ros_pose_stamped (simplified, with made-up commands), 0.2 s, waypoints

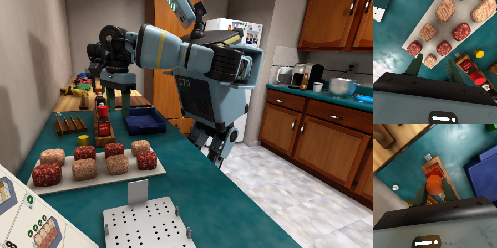R 465 -356 148, 0 -1 -100, -83 56 -1, 36. L 583 213 192, 0 -1 -100, 26 -97 1, 58. Base. Camera 826 826 378, -62 -72 -32, -77 63 7
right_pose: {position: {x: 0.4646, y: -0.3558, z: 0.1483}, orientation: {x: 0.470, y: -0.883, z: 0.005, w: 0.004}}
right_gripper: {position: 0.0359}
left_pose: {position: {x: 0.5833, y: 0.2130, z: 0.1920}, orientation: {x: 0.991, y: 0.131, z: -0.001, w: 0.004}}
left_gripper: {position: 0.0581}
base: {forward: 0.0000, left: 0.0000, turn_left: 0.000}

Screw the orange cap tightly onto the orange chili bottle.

right_pose: {position: {x: 0.4655, y: -0.3557, z: 0.1473}, orientation: {x: 0.473, y: -0.881, z: 0.011, w: 0.002}}
right_gripper: {position: 0.0479}
left_pose: {position: {x: 0.5837, y: 0.2128, z: 0.1917}, orientation: {x: 0.991, y: 0.131, z: -0.001, w: 0.004}}
base: {forward: -0.0001, left: -0.0001, turn_left: 0.000}
